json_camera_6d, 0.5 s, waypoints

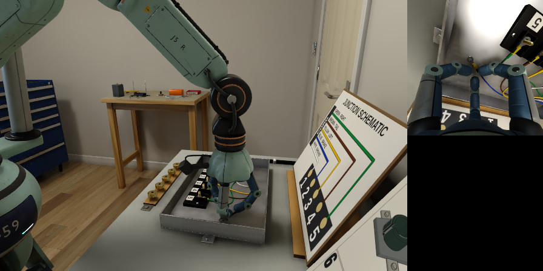R 57 164 552, 3 95 31, 36 -30 88, 14, tips 0 -15 133, 13 8 132, -14 7 132. Base. Camera 343, -3 -95 -31
{"arm": {"position": [0.057, 0.164, 0.552], "rotation": [-0.934, -0.080, 0.349, 0.357, -0.301, 0.884], "gripper": 0.014, "thumb": [0.000, -0.015, 0.133], "index": [0.013, 0.008, 0.132], "middle": [-0.014, 0.007, 0.132]}, "base": [0.000, 0.000, 0.000]}

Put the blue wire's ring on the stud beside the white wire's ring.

{"arm": {"position": [0.057, 0.179, 0.557], "rotation": [-0.934, -0.080, 0.349, 0.356, -0.301, 0.885], "gripper": 0.015, "thumb": [0.000, -0.015, 0.133], "index": [0.014, 0.008, 0.133], "middle": [-0.014, 0.007, 0.132]}, "base": [0.000, 0.000, 0.000]}
